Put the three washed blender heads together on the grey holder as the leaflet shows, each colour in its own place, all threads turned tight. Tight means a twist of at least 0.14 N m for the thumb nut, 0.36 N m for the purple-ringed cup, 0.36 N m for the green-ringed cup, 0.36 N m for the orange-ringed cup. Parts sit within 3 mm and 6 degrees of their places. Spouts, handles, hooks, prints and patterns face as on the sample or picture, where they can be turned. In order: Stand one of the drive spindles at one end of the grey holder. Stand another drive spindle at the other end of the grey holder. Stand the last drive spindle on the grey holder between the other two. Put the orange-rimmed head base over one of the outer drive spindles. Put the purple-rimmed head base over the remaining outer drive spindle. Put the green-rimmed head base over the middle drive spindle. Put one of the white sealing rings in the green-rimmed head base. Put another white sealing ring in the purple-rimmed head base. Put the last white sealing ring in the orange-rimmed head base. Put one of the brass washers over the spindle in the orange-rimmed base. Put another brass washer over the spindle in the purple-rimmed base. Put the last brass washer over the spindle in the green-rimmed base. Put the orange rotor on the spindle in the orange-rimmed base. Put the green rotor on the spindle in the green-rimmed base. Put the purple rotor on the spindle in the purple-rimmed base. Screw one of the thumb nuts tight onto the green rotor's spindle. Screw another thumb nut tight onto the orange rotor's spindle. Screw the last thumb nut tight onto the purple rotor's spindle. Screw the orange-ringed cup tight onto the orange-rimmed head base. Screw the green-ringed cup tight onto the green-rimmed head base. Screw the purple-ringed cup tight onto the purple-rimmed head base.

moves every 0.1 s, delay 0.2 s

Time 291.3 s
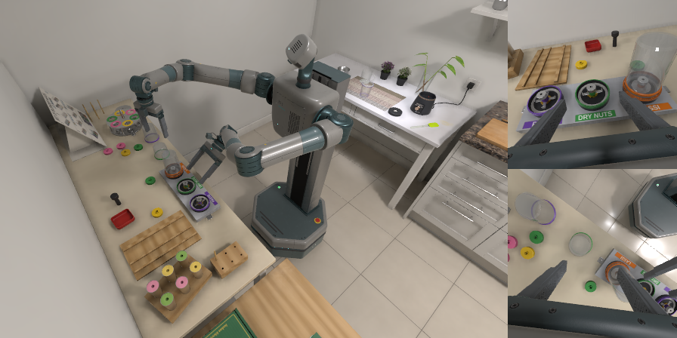C546 R377714517500600500597500475105e412665594 L427742471436557448437500578110e498675431

R488545520500460500500
R493538512500474501500
R497526506500486501500
Re500504500
hold
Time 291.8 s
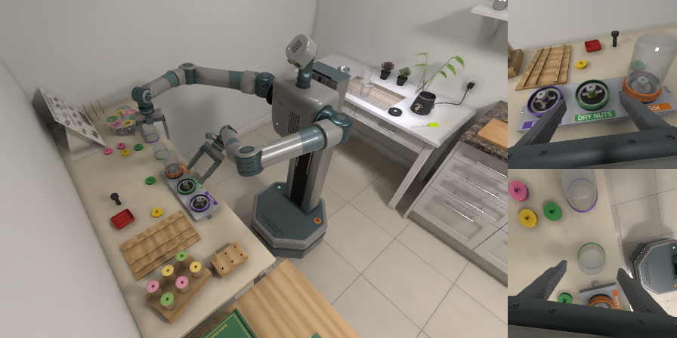C546 R371733526500600500594500535105e413673600 L427742472436557448437500578110e498675431

hold
hold
hold
hold
hold
L502499499
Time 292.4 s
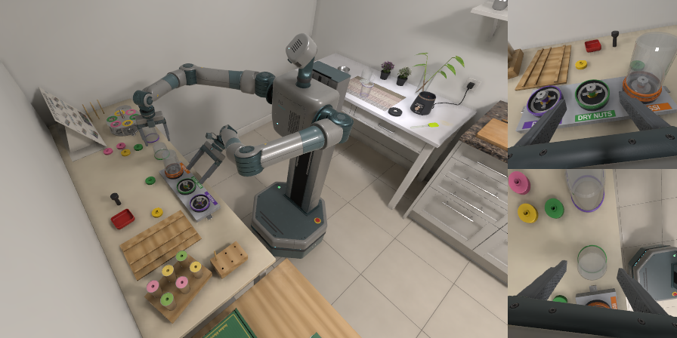C546 R371735526500600500593500536105e413673600 L427742472436557448437500578110e498675431

L503499498
hold
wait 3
R502506500
R502512499
R502519499
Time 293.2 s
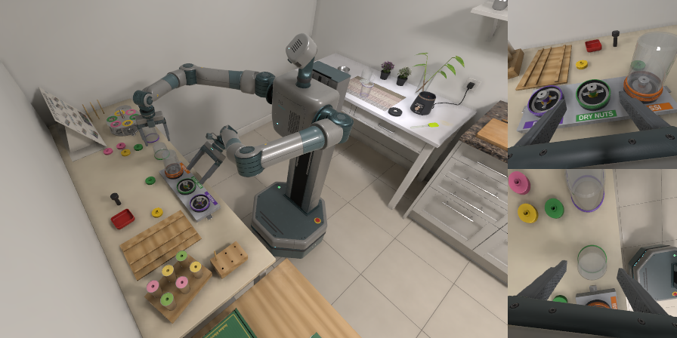C546 R371735526500600500593500536105e413673600 L427742471436557448437500578110e498675431

R502521499
R502522499
R502523500
R501521500
R501519500
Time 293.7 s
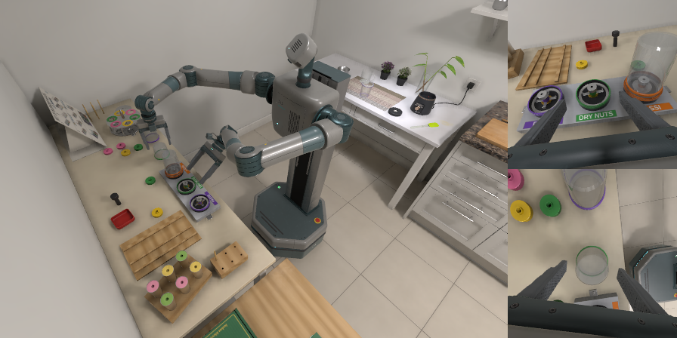C546 R371743526500600500593500536105e413677600 L427742471436557448437500578110e498675431

R501512500
R502506500500500500460
R502501500500500500460
R502499500500500500460
R501499500500500500460
